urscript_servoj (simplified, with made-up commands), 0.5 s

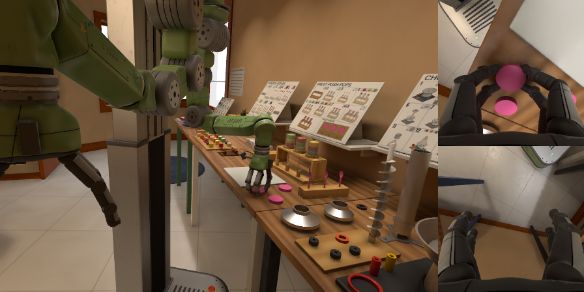R joints 92 -18 79 54 113 156 -24, 67 -603 238, 0 0 -100, 71 70 0, 126, tips 18 -74 147, 18 74 147, -18 74 147, -18 -74 147. L joints -23 -25 18 102 141 118 44, 316 98 18, 0 0 -100, 48 88 0, 34, tips 19 24 146, 18 -26 146, -18 -26 146, -18 25 146. Torso joints 793. Base. Camera 317 -829 415, -17 95 -24, 98 19 5
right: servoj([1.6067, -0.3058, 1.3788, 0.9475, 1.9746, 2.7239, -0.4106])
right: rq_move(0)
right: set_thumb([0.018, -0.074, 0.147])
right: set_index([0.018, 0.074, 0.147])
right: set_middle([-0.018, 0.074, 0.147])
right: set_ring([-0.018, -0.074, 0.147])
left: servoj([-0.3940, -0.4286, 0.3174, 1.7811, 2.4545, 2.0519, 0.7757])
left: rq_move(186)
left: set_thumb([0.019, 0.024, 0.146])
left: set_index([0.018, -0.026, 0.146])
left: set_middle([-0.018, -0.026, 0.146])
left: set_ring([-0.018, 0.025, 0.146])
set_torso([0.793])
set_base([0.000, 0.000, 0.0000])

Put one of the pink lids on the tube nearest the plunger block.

left: servoj([-0.2582, -0.4320, 0.5734, 1.7753, 2.1840, 2.4692, 0.3702])
left: rq_move(217)
left: set_thumb([0.018, 0.003, 0.137])
left: set_index([0.018, 0.005, 0.133])
left: set_middle([-0.018, 0.005, 0.133])
left: set_ring([-0.018, -0.004, 0.135])
